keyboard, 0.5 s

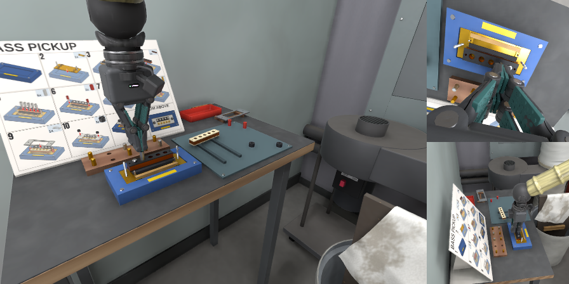R -157 195 406, -3 100 4, -80 0 -61, 0. Camera 274, 0 44 90, 100 -1 0

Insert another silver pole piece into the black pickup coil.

> f18
